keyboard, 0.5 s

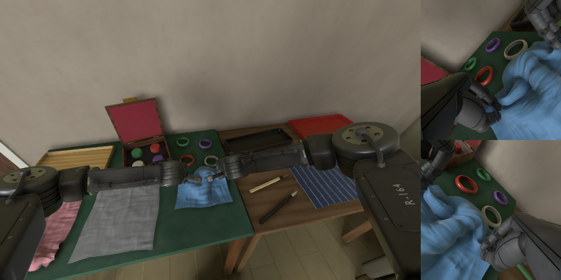R 43 562 411, 0 100 2, -22 -2 97, 0, tips 14 31 103, 20 41 105, 2 38 103, -8 36 47, -18 35 43. L -106 561 391, 0 100 1, 2 1 -100, 0, tips 13 -30 103, 20 -40 105, 3 -39 104, -9 -36 47, -18 -35 43. Base. Head 0 41. Camera 606, 0 66 75, 100 0 0

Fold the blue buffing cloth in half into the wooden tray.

R> d16 r79 w25 i9 e4 j2 L> a10 r79 w24 i9 q4 j1
